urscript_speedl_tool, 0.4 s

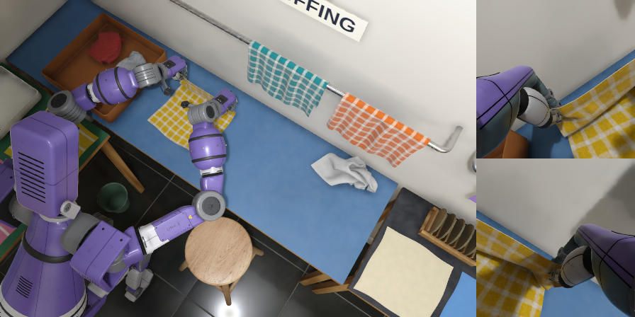R -32 1263 688, 12 98 16, 58 -21 79, 0, tips 14 43 123, 22 50 126, 3 48 126, -12 47 122. L -196 1261 811, 13 98 16, -58 20 -79, 0, tips 13 -44 123, 22 -49 125, 4 -51 127, -13 -47 122. Base. Camera 2126, 1 93 35, 100 -1 0

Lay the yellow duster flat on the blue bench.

speedl(in_tool([0.004, -0.015, 0.011, 0.00, 0.00, 0.00]), a=5) # right
rq_move(255) # right
set_thumb([0.000, 0.000, 0.000]) # right
set_index([0.000, 0.000, 0.000]) # right
set_middle([0.000, 0.000, 0.000]) # right
set_ring([0.000, 0.000, 0.000]) # right
speedl(in_tool([0.002, 0.017, 0.012, 0.02, 0.00, -0.01]), a=5) # left
rq_move(254) # left
set_thumb([0.000, 0.000, 0.000]) # left
set_index([0.000, 0.000, 0.000]) # left
set_middle([0.000, 0.000, 0.000]) # left
set_ring([0.000, 0.000, 0.000]) # left
set_base([0.000, 0.000, 0.000])
